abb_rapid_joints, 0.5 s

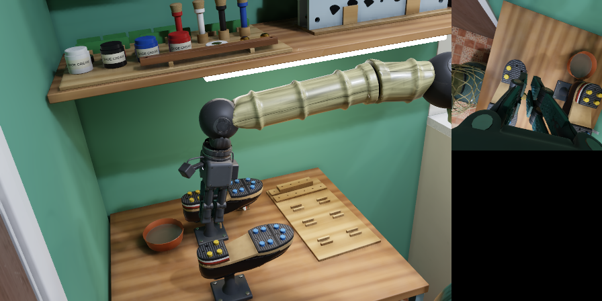R joints 129 0 80 87 -48 -73 -7, 574 330 222, 0 20 -98, 100 -2 -1, 11. Torso joints 401. Base. Camera -201 464 792, 86 -20 -46, -28 -96 -10
MoveAbsJ [129.3,0.0,80.2,87.1,-48.1,-73.1,-7.4], vmax, fine, tool0;
g_MoveTo 10.8;
Set_torso [401.5];
Set_base [0.0,0.0,0.0];

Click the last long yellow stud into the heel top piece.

MoveAbsJ [129.1,-4.2,80.2,84.9,-48.2,-71.5,-5.7], vmax, fine, tool0;
g_MoveTo 0.0;
Set_base [0.2,0.0,0.0];
